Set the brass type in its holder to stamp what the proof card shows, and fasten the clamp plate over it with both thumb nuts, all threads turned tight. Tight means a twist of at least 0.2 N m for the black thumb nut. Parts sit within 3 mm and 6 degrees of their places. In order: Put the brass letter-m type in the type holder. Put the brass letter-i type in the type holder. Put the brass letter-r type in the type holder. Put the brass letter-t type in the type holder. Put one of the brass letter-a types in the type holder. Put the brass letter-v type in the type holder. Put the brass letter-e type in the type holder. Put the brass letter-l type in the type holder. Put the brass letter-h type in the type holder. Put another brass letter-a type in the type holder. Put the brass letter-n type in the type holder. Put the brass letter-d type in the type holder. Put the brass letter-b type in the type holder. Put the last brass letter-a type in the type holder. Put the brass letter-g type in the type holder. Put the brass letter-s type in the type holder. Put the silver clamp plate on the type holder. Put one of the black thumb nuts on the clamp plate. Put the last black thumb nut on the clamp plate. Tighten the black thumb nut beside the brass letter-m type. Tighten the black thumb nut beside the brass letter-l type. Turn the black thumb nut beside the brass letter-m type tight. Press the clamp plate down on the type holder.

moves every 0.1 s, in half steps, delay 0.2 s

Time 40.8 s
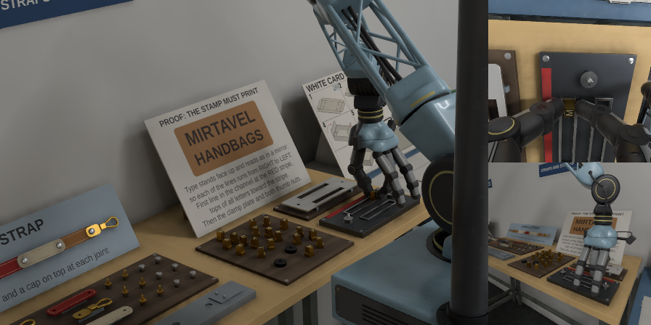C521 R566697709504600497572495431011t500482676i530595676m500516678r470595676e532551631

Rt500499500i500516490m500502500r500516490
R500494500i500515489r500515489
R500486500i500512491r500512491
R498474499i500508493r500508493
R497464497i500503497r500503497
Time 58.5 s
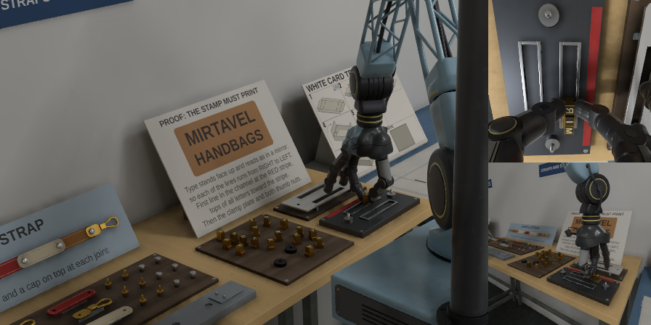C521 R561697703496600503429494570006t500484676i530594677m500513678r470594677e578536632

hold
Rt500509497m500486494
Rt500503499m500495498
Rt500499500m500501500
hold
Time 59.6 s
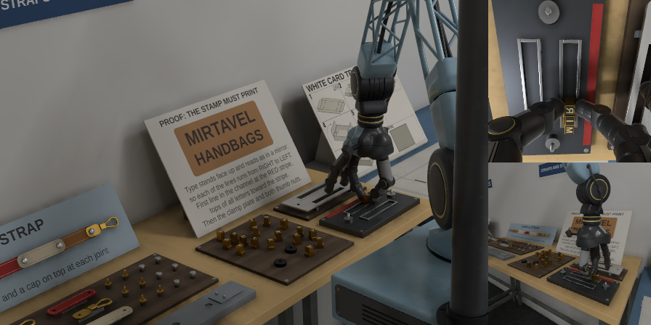C521 R561697703496600504429494570013t500481676i530594676m500517678r470594676e579536632

R500498500i500516489r500516489
R500490500i500514489r500514489
R500480500i500511492r500511492
R499468498500502500500i500507495r500507495
R492464493500506500500
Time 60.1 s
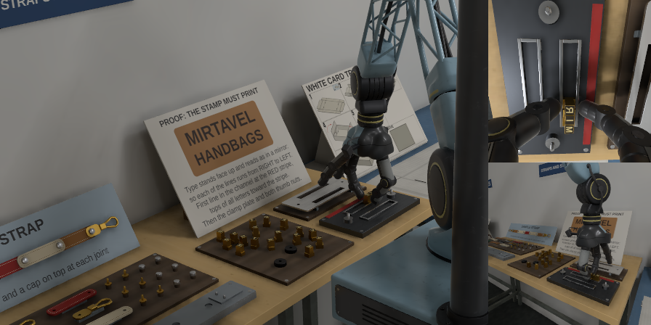C521 R561695704496600504429494570021t500476676i530620661m500521678r470620661e579535631

R475474484500514500500
R457488470500524500500
R436498456500534500500
R421498445500542500500
R414498439501544498500
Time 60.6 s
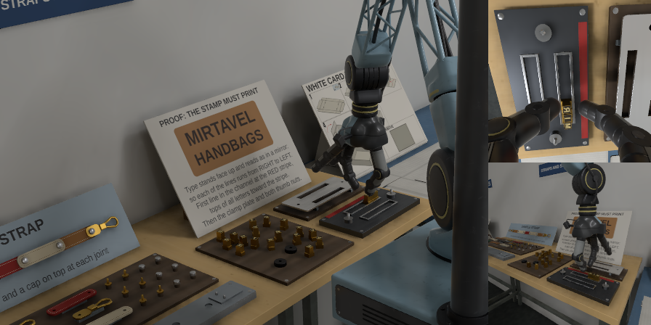C521 R555689699496600504439494579021t500476676i530624657m500521678r470624657e572530623

R412500438501542498500
R412500438498540499500e446492465
R414500439498540499500e464494473
R413502441500540500500e473494477
R412500440500540500500e475496480
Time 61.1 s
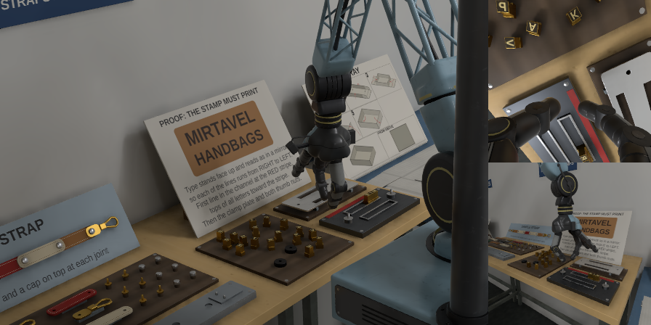C521 R532689683498600505475494597021t500476676i530624657m500521678r470624657e557527613

R412500440499538502500e475498480
R415500441499538502500e465500477
R417500442500542500500e451500469
R415500441498544499500e442502464
R424504446498540499500
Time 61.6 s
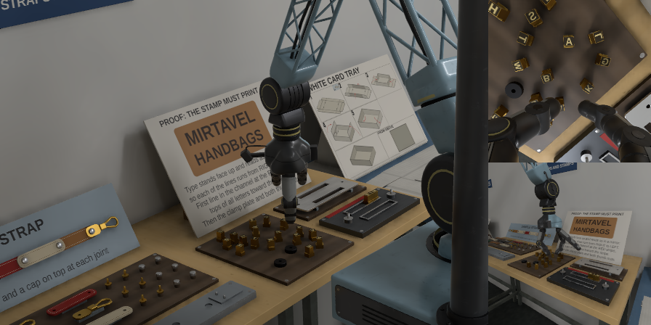C521 R509689667500600506512494599021t500476676i530624657m500521678r470624657e547527606

R439510459500534500500
R458516473500524500500
R479518485499512502500
R493514496499504502500
hold
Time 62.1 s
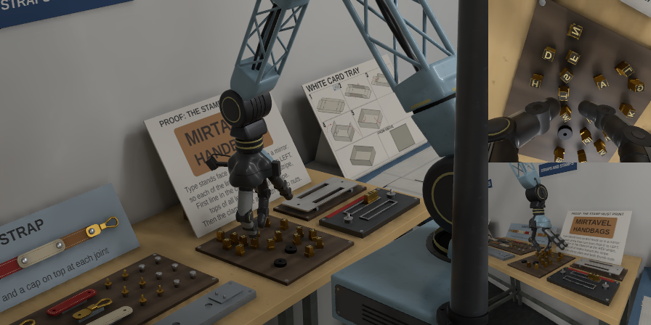C521 R492692655502600505541495591021t500476676i530624657m500521678r470624657e535529601

hold
R501500498
hold
Rm500499500
Rt500504499m500495498r500499500
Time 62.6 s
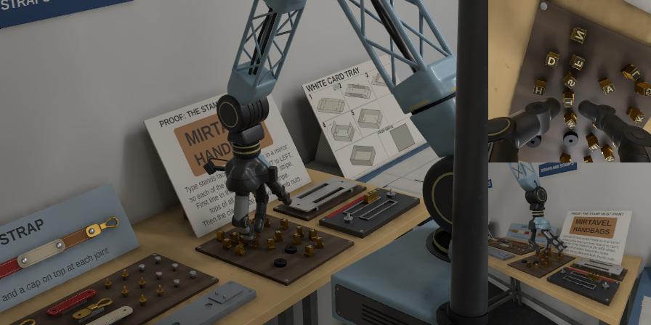C521 R492693655501600505542495591021t500476676i530624657m500521678r470624657e535530601

Rt500501500m500499500r500500499
Rt500502499m500497499r500501499
R500502500t500505498i500498502m500492497r500497503
R500506500t500500501i500500499m500500501r500501500
R502512501t500503499i500499501m500496499r500498502
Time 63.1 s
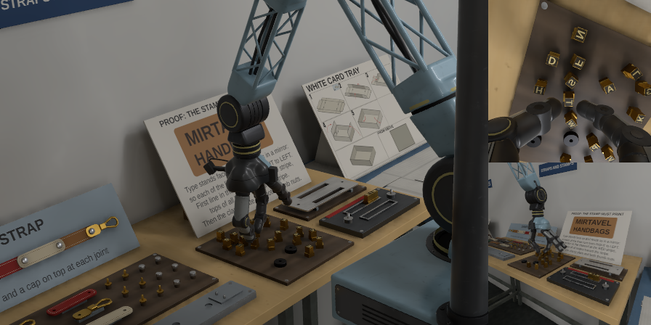C521 R492693655501600505542495591014t500479675i530624658m500516677r470624657e535530601

R502520501t500499501i500502498m500504502r500502498
R502522501i500504496r500501499
R500516500i500503497
R500508500i500503497
R500504500i500504496
